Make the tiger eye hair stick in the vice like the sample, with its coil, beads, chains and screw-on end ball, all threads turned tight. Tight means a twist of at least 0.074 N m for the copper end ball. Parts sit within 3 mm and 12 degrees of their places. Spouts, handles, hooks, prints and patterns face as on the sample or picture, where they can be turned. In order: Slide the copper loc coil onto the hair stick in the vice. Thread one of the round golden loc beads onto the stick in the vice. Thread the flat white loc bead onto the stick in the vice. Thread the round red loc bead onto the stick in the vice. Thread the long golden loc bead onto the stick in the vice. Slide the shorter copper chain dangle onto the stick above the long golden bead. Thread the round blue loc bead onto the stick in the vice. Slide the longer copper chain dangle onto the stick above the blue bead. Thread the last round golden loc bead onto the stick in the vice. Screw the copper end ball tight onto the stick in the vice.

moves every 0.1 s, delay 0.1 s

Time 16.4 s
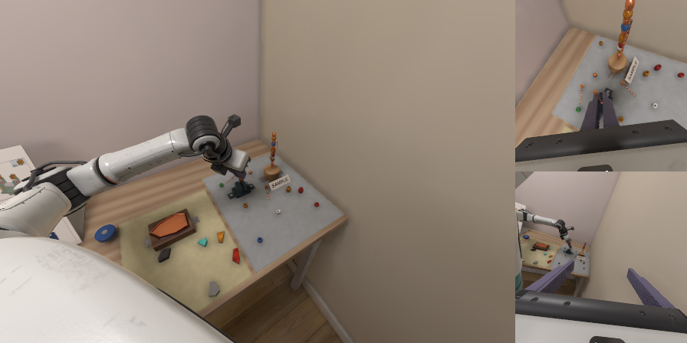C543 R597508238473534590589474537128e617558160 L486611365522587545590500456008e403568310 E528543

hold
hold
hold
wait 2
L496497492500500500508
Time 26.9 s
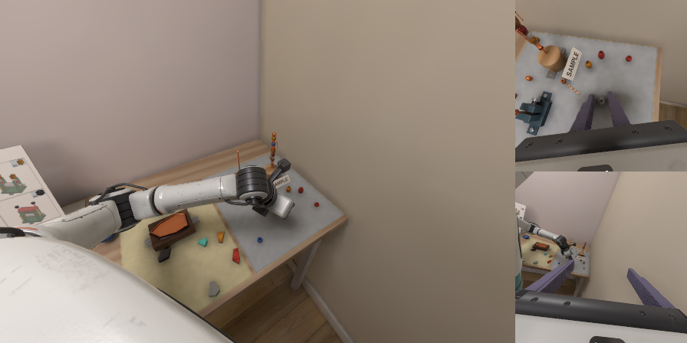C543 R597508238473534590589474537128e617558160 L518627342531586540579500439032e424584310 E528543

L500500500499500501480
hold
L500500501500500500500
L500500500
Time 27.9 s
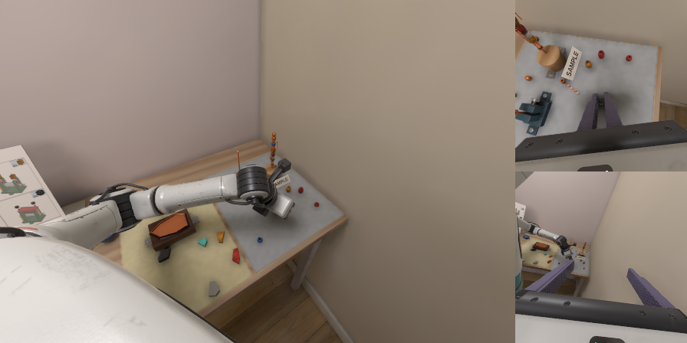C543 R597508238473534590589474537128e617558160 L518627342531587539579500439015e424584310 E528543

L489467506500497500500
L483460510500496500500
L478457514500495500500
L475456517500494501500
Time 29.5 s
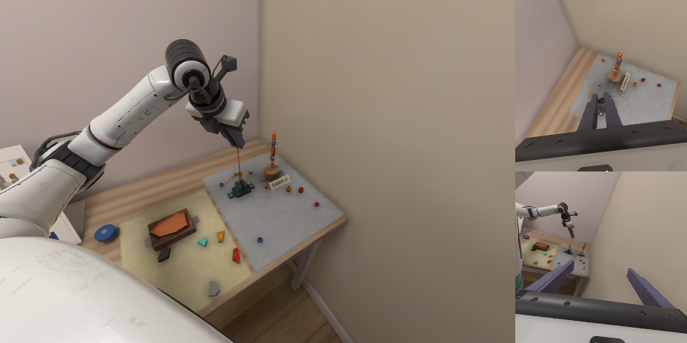C543 R597508238473534590589474537128e617558160 L486579365521587545590500457015e410559318 E528543

hold
L500502500
L500504500
L500505500
L501506500
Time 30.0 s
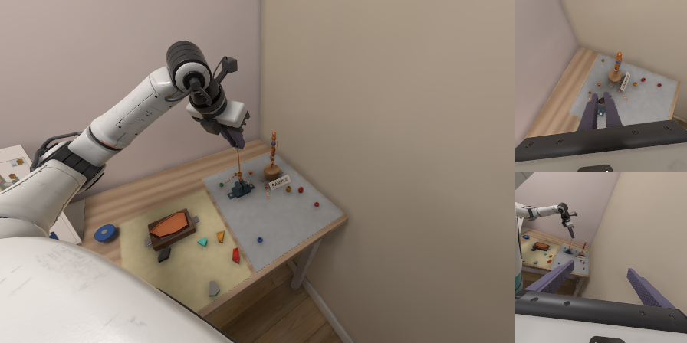C543 R597508238473534590589474537128e617558160 L486579365521587545590500457015e410560318 E528543

L500506500
L500505500
hold
L500501500
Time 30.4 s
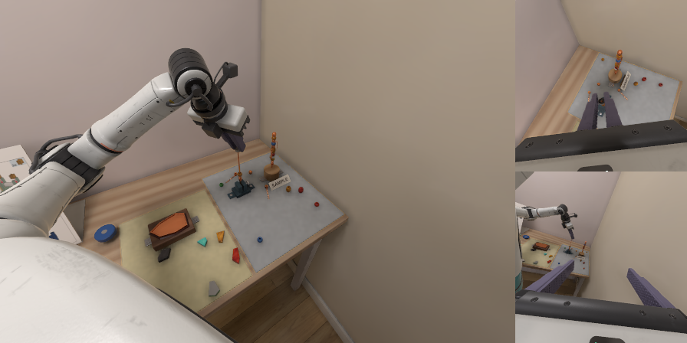C543 R597508238473534590589474537128e617558160 L486582365521587545590500457015e409561317 E528543

hold
hold
L500506500
L500512500
L500519500
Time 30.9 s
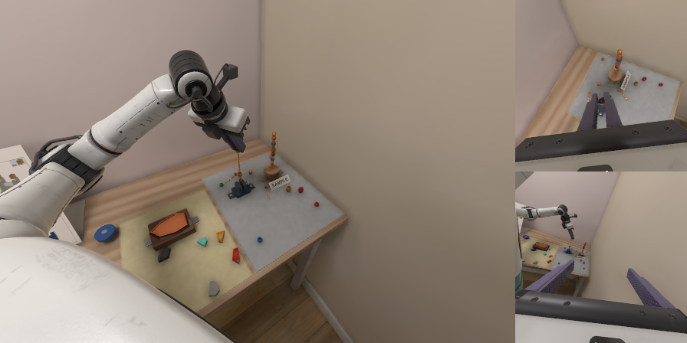C543 R597508238473534590589474537128e617558160 L486583365521587545590500457015e409561317 E528543

L500524500
L500526500
L500527500
L500525500
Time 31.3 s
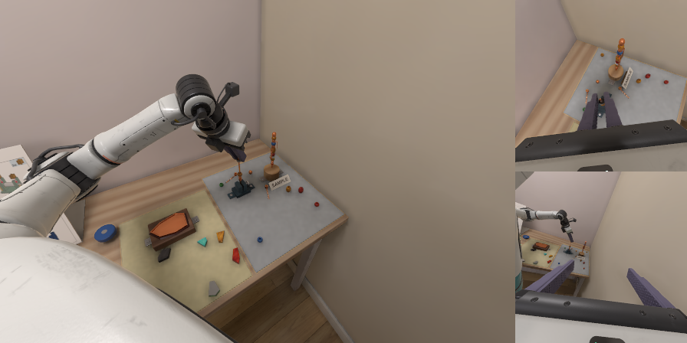C543 R597508238473534590589474537128e617558160 L486593365521587545590500457015e406564314 E528543

L500522500
L500516500
L500511500500500500514
L500505500
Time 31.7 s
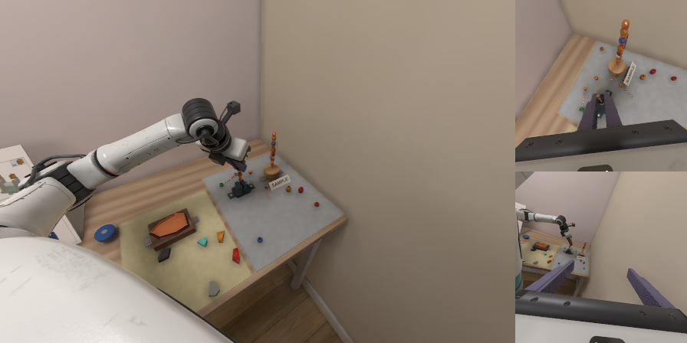C543 R597508238473534590589474537128e617558160 L486602365521587545590500457015e404567312 E528543

hold
hold
L500500500
hold
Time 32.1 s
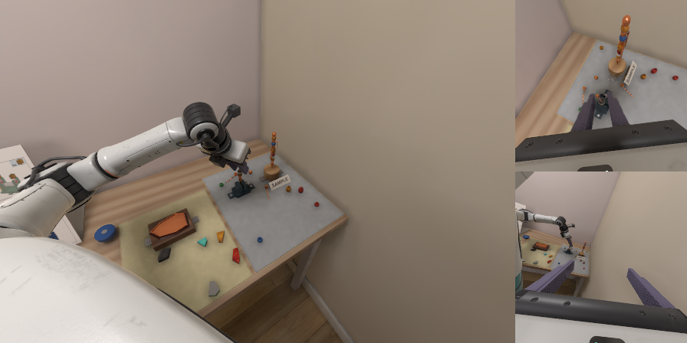C543 R597508238473534590589474537128e617558160 L486604366521587545590500457029e404567311 E528543

hold
L496498492
L494496483500501500500
L501496474500502500500
L513499470500503500500
L528503474500505500500
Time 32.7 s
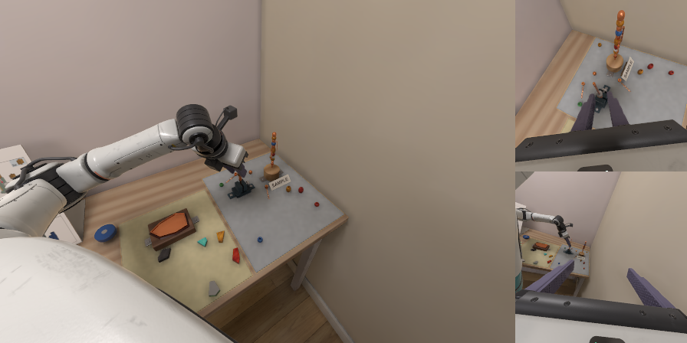C543 R597508238473534590589474537128e617558160 L486602359522587545589500455029e402566310 E528543

L540506481500506500500
L547508488500506500500
L549509493500506500500
L549509495500507500500
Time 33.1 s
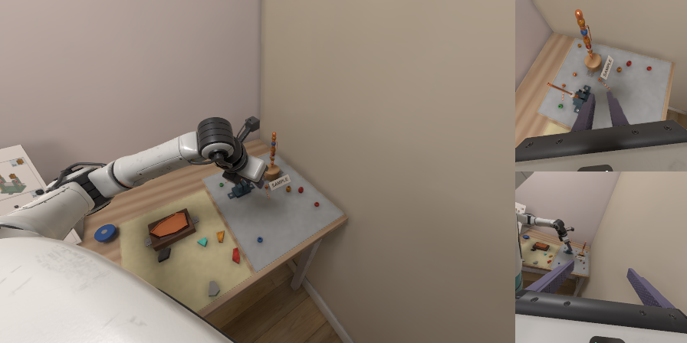C543 R597508238473534590589474537128e617558160 L501605350526587543586500448029e414573314 E528543

L548509496500507499500
L548509497500507499500
L548510498500507499500
L548511499500507500500
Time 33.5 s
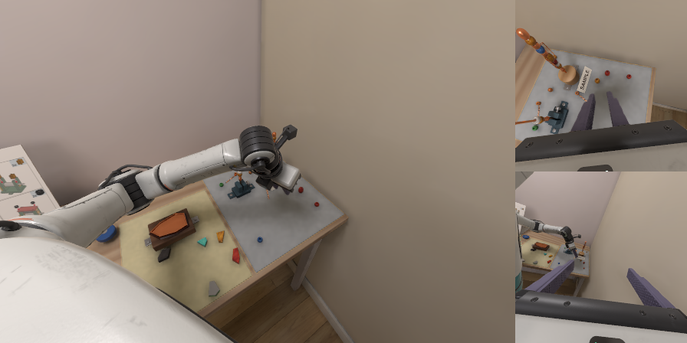C543 R597508238473534590589474537128e617558160 L523609348530587540580500440029e432577317 E528543

L547512499500507500500
L543512499500505499500
L536513500500503499500
L525513501501502499500
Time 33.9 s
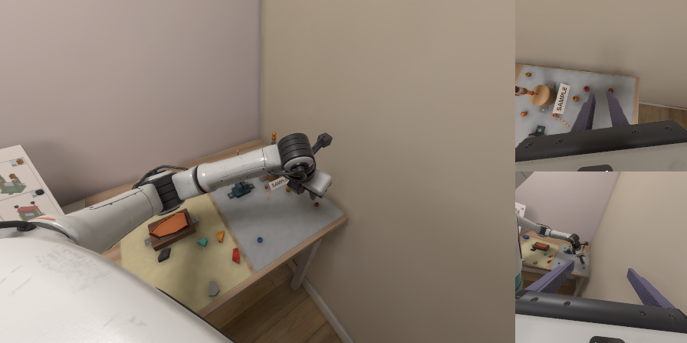C543 R597508238473534590589474537128e617558160 L543614348533587537574500433029e449578318 E528543

L515512501501502499500
L506507501500501499500
hold
hold
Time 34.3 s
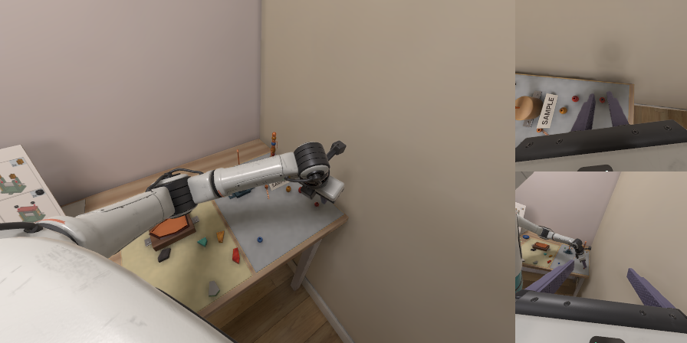C543 R597508238473534590589474537128e617558160 L551618348535587536572500431029e455579316 E528543

L500500500
hold
L500503500
L501508501
L502513502
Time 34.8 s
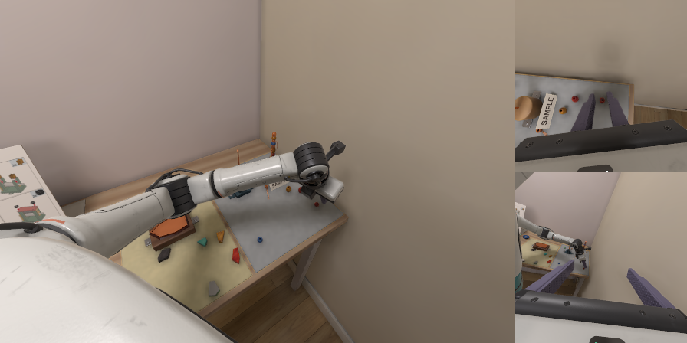C543 R597508238473534590589474537128e617558160 L551619348535586536572500431029e454579316 E528543

L502515501
L502514501
L501511501
L501507501
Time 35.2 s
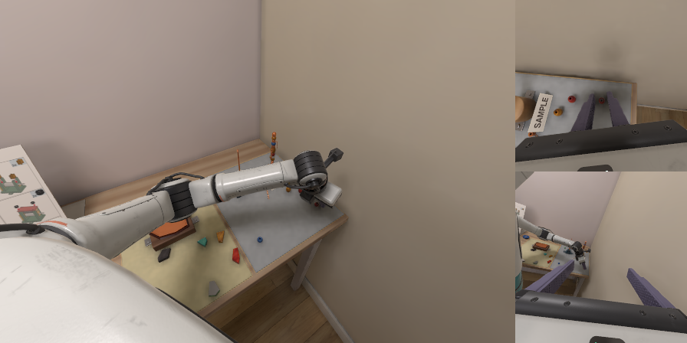C543 R597508238473534590589474537128e617558160 L551625349535587536572500431029e455581315 E528543

hold
hold
L500500500500500500482
hold
hold
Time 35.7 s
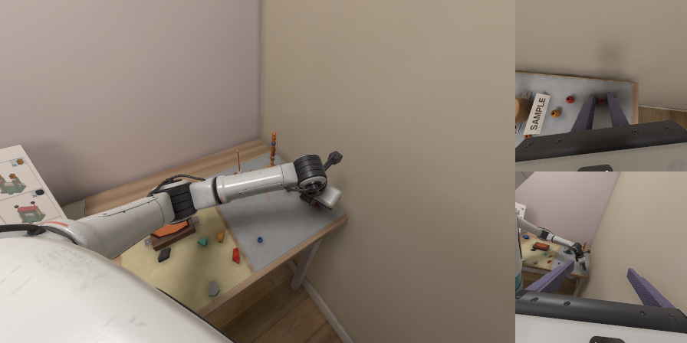C543 R597508238473534590589474537128e617558160 L552627349535586536572500431029e455582315 E528543

hold
hold
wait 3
L496491500
L492481501500499500500
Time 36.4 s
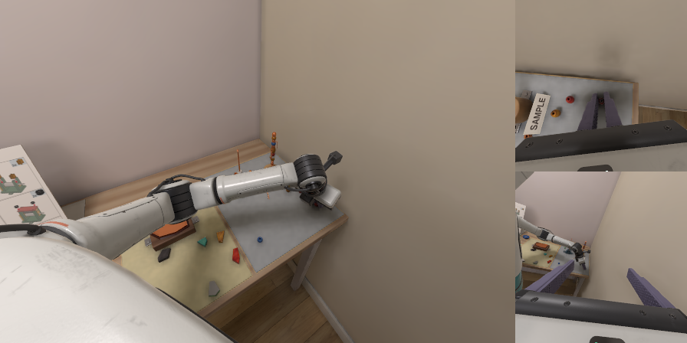C543 R597508238473534590589474537128e617558160 L551626349535587536572500431015e455582315 E528543

L483472504500497500500
L473469507500496500500
L466467508500496500500
L462467510499495501500
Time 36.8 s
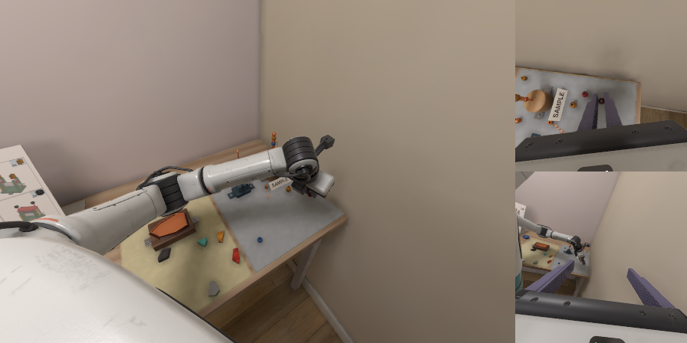C543 R597508238473534590589474537128e617558160 L542614351534586538575500434015e449578317 E528543

L460468511499493501500
L459470511500493501500
L458470511500493500500
L458470511500493500500
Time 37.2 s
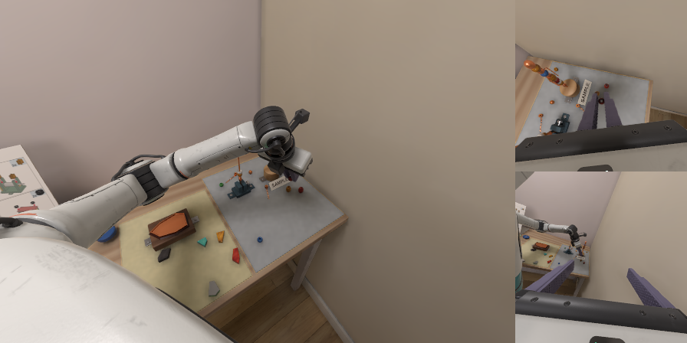C543 R597508238473534590589474537128e617558160 L525600355530586541581500441015e438573320 E528543

L458471511500493501500
L458472511500493501500
L458472511499493500500
L458473512500494500500e471477499
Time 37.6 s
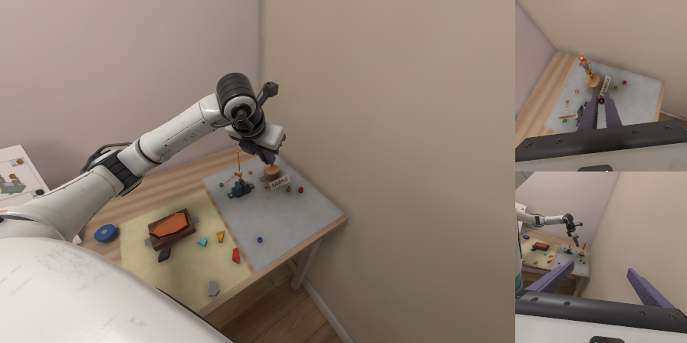C543 R597508238473534590589474537128e617558160 L506587360525586544587500450015e426567321 E528543

L460477511500495501500e469478497
L464482509
L473491507500498500500
L482499505
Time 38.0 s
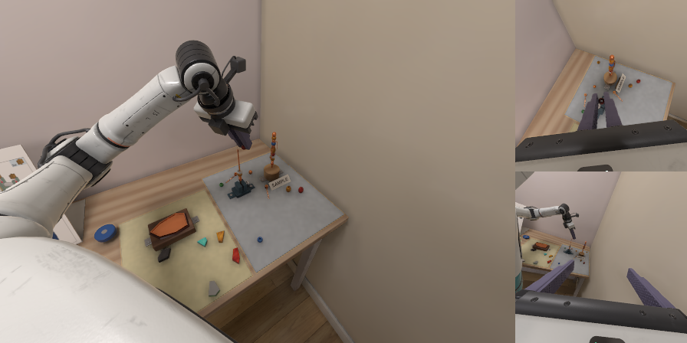C543 R597508238473534590589474537128e617558160 L490578365523586545590500456015e413559320 E528543

L491502502
L497501501
hold
hold
L500501500
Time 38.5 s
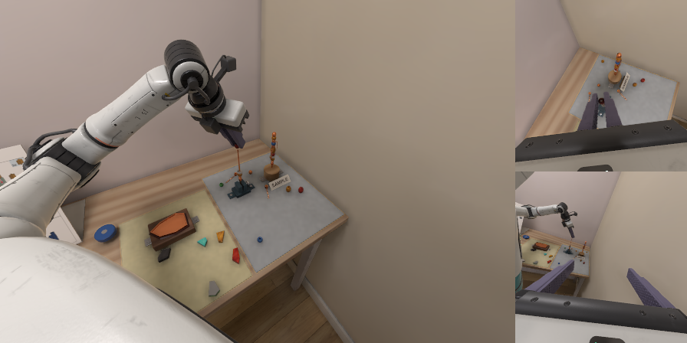C543 R597508238473534590589474537128e617558160 L486578365522586545590500456015e408558318 E528543

L500503500
L500505500
L501506500
L500505500
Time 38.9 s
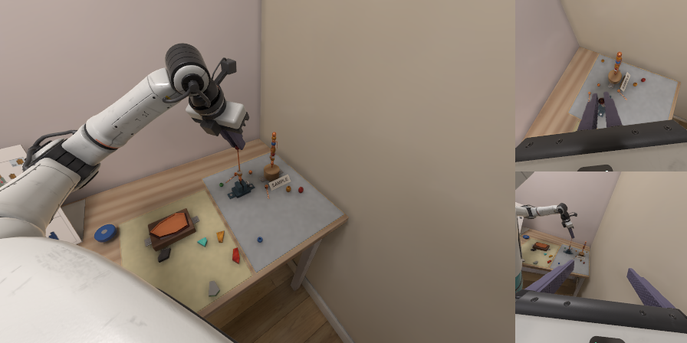C543 R597508238473534590589474537128e617558160 L486580365522586545590500456015e408558317 E528543

L500505499
L500504499
hold
hold
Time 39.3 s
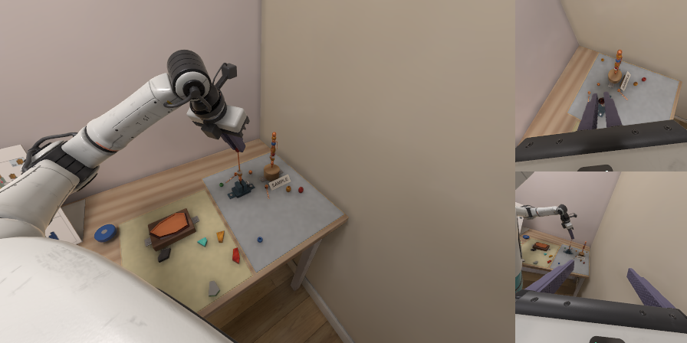C543 R597508238473534590589474537128e617558160 L486582365522586545590500456015e407559317 E528543

hold
L500507500
L500516500
L500524500
L500528500
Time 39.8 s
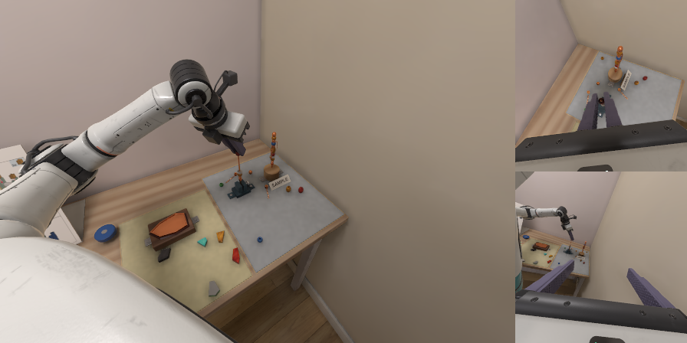C543 R597508238473534590589474537128e617558160 L486586365522586545590500456015e407560316 E528543

L500530500
L500528500
L500521500
L500514500500500500514
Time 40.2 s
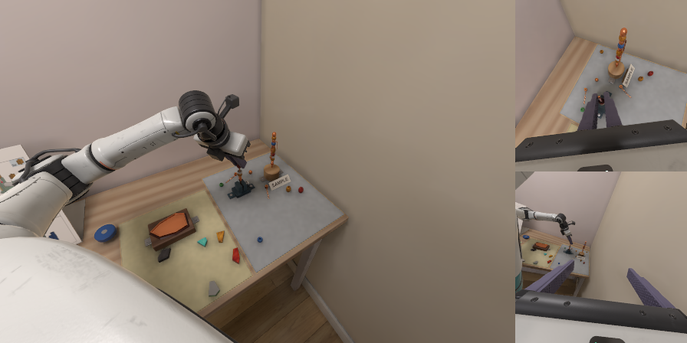C543 R597508238473534590589474537128e617558160 L486599365522586545590500456015e404564313 E528543

L500507500
hold
hold
hold
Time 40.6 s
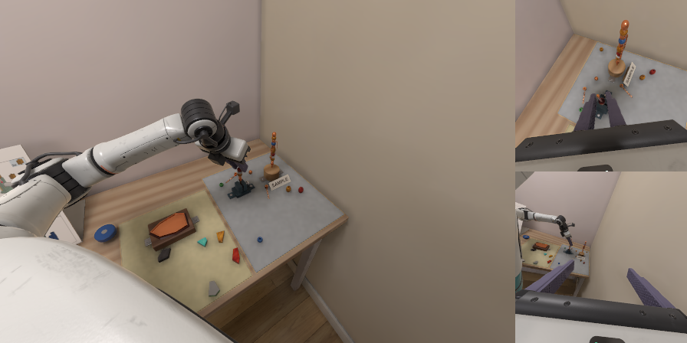C543 R597508238473534590589474537128e617558160 L486601365522586545590500456029e403565312 E528543

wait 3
L496496492500499500504
L494492483
L502492474500498500500
L515496471500496500500
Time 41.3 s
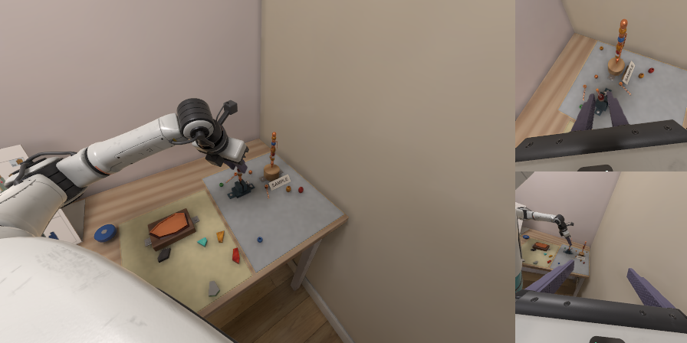C543 R597508238473534590589474537128e617558160 L485600362522586546590500457029e401564311 E528543

L531504481499495500500
L543512495499494500500
L548517504500494501500
L548518509500494500500e552509513
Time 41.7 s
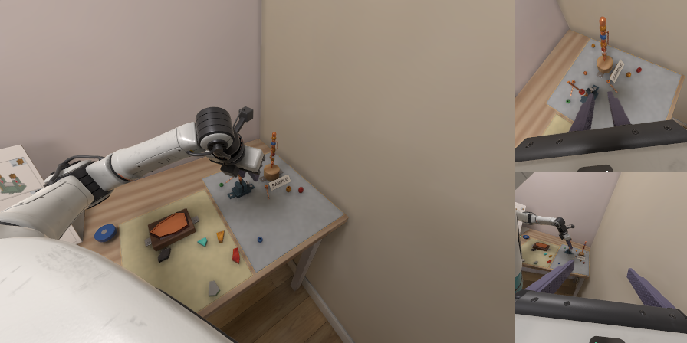C543 R597508238473534590589474537128e617558160 L497601354519587546593499464033e415570316 E528543

L546518513500494500500e546501511
L543519515500494500500e543501507
L539521515500495499500
L534522515501497499500
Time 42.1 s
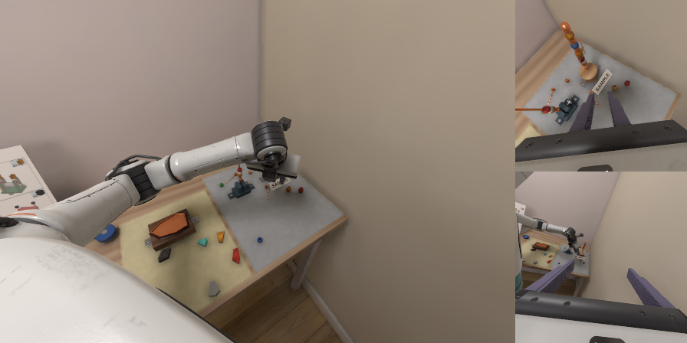C543 R597508238473534590589474537128e617558160 L517610359513587548596500473033e437573320 E528543

L522520512501498499500
L512516508
L504509504
L501503502
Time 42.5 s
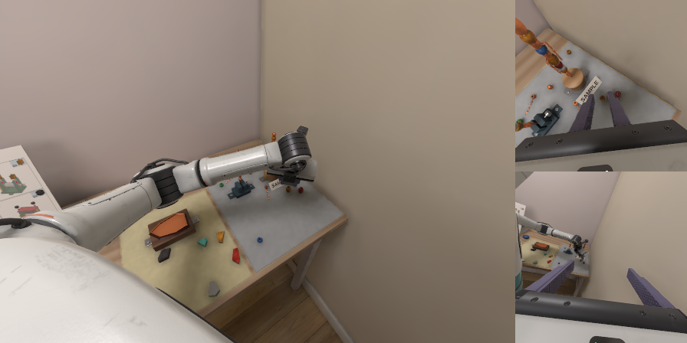C543 R597508238473534590589474537128e617558160 L528618364512587548597500477033e447575320 E528543

L500500501500500500500
hold
L500501500
L500506501
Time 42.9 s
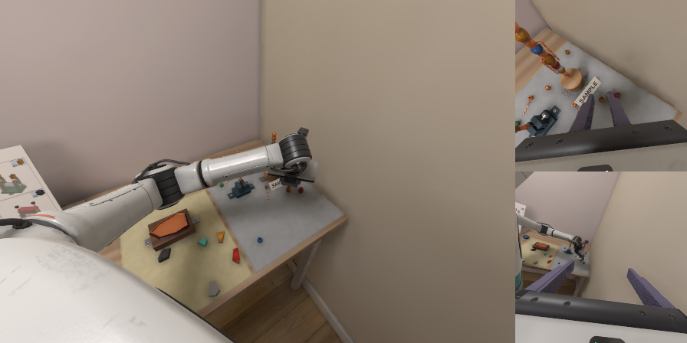C543 R597508238473534590589474537128e617558160 L528618364512587549597500476033e447575320 E528543

L500511502
L500514503
L501514503
L501512502
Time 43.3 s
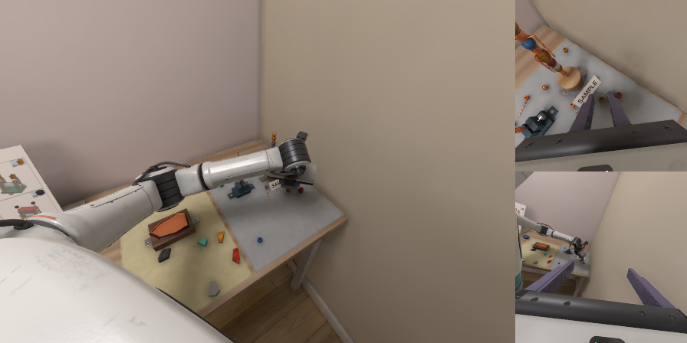C543 R597508238473534590589474537128e617558160 L528623365512587548597500476033e447576319 E528543

L501508501
L500504501
hold
hold
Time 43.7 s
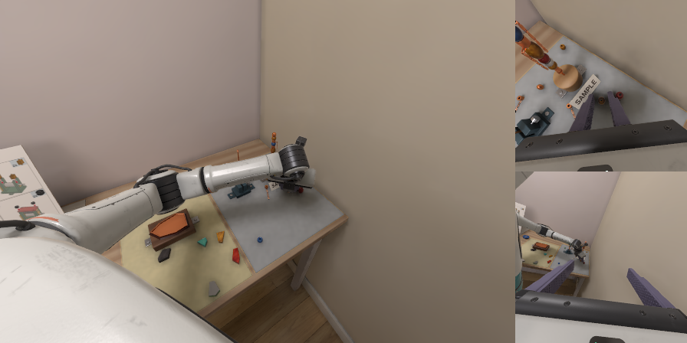C543 R597508238473534590589474537128e617558160 L529626366512587549597500476033e447577318 E528543

L500500500500500500481
hold
hold
hold
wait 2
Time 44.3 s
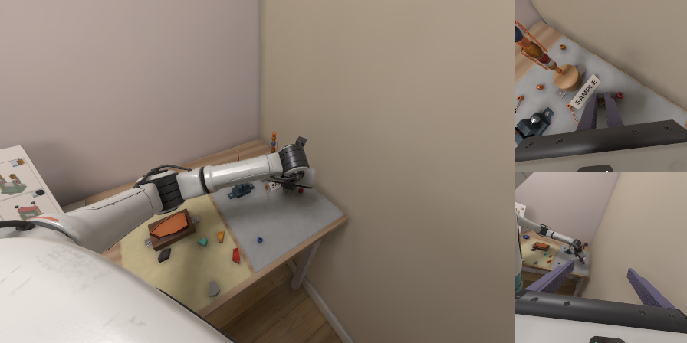C543 R597508238473534590589474537128e617558160 L529626366512587549597500476017e447577318 E528543

L500500500500500500496
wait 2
L498491499
L495482499500501500500
L488473499500502500500
L482467499500503500500
L476463500500504500500
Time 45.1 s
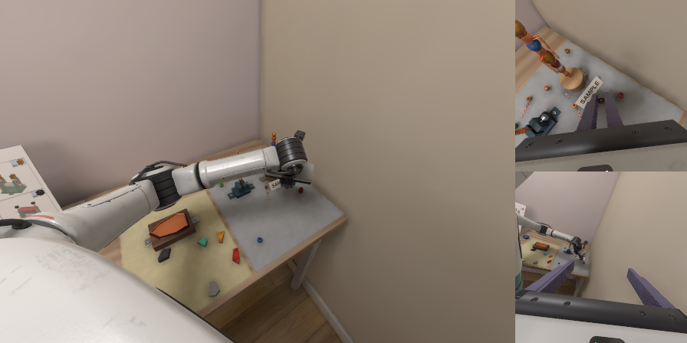C543 R597508238473534590589474537128e617558160 L526619365513587548597500475017e444575319 E528543

L472463499499505500500
L470463500499505501500
L469464500500505501500
L468465500500505500500
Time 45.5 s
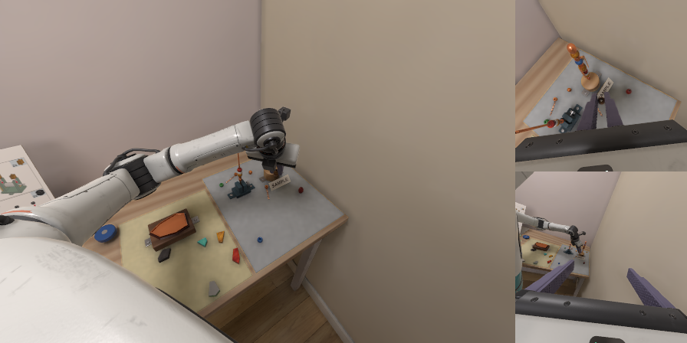C543 R597508238473534590589474537128e617558160 L514603365516587547595500468017e433569322 E528543

L468465501500505500500
L467465501500505500500
L468466500499504500500
L469471500499503501500
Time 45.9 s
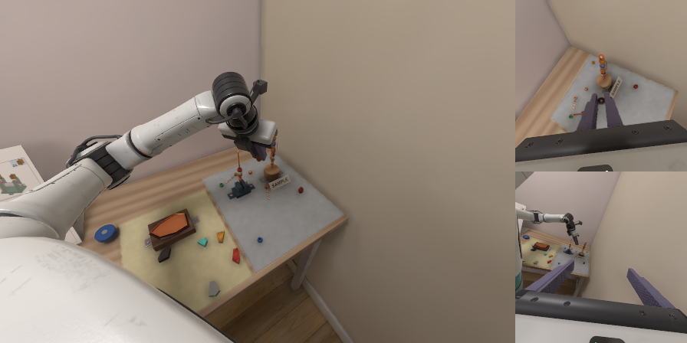C543 R597508238473534590589474537128e617558160 L500588365520586546592500461017e419561321 E528543

L472478501500503501500
L479489501
L485497500
L492501500
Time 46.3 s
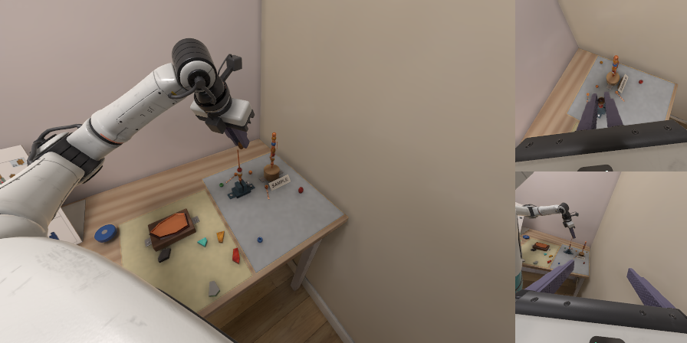C543 R597508238473534590589474537128e617558160 L488578365522586545590500457017e410556319 E528543

hold
hold
hold
L500502501
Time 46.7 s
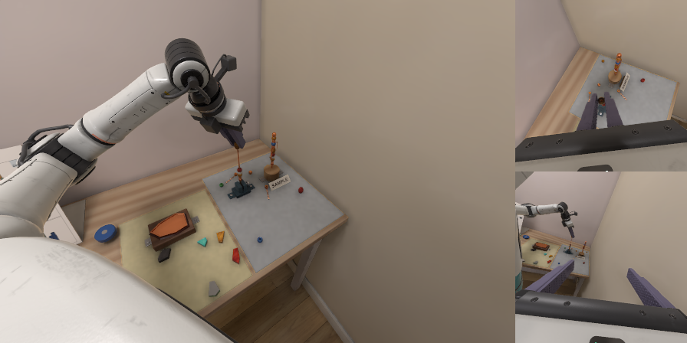C543 R597508238473534590589474537128e617558160 L486578365522587545590500457017e408556318 E528543

L500504501
L500506501
L500505500
L500505500
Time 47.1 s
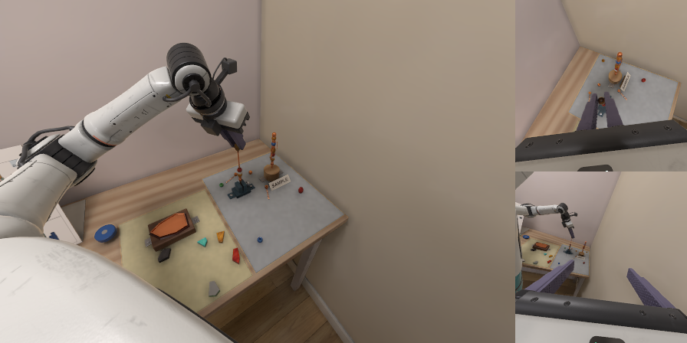C543 R597508238473534590589474537128e617558160 L486580366522587545590500457017e407556318 E528543

L500505500
L500503500
hold
hold
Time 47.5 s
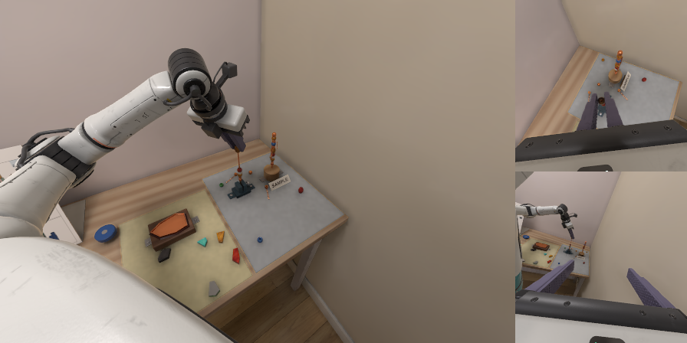C543 R597508238473534590589474537128e617558160 L486581365522587545590500457017e407557317 E528543

L500506500
L500513500
L500521500
L500525500
L501525500
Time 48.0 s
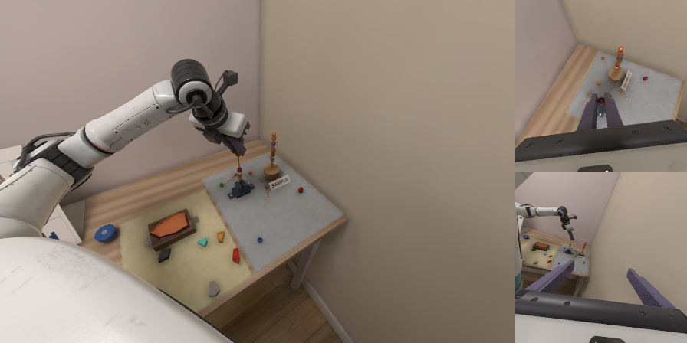C543 R597508238473534590589474537128e617558160 L486587365521587545590500457017e405558316 E528543

L501522500
L500517500
L500512500500500500514
L500506500
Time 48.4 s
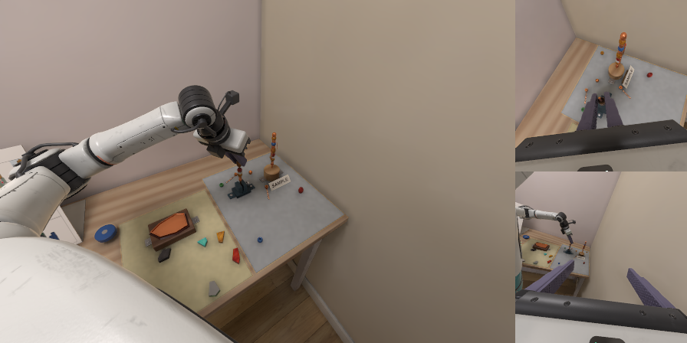C543 R597508238473534590589474537128e617558160 L486596365522587545590500457017e404561314 E528543

hold
hold
hold
hold
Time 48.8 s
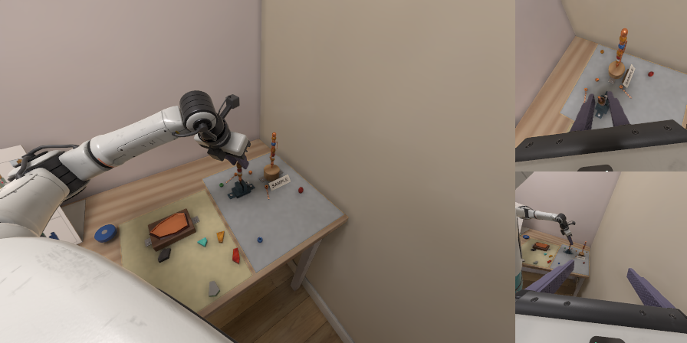C543 R597508238473534590589474537128e617558160 L486598366522586545590500457031e403562313 E528543

hold
hold
L497495494500501500500
L492489487
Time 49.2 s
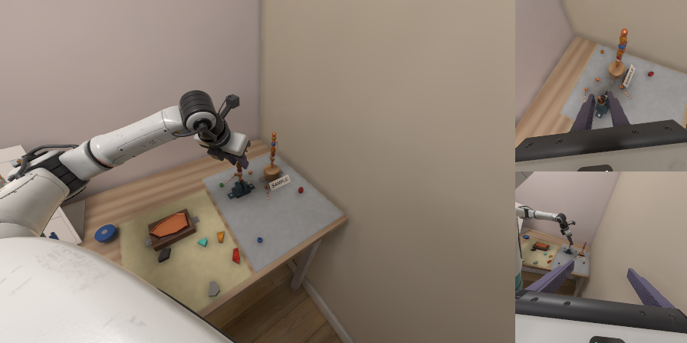C543 R597508238473534590589474537128e617558160 L486598365522587545590500457031e403562313 E528543

L483483483501502500500
L476482485501504499500
L474495502502506498500
L476511522502508498496
